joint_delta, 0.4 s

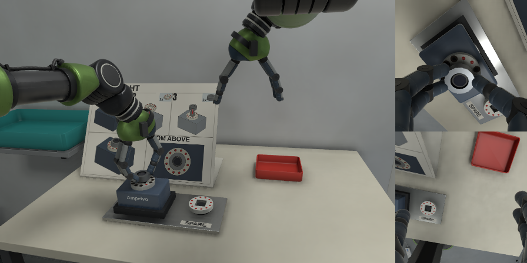R joints -1 32 66 40 -102 78, 657 -144 262, 9 1 -100, 30 -95 2, 126, tips 0 -75 146, 12 74 147, -12 74 147. L joints -11 5 77 23 -49 142, 535 95 103, -1 0 -100, 78 -63 -1, 27, tips 0 21 145, 12 -22 146, -12 -23 146. Torso joints 836. Base. Camera -17 -187 419, 91 23 -34, 23 -97 -5

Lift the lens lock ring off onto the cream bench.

R500500499500501500500 L471483528342552757485t500486495i500511496m500510497 B500500500
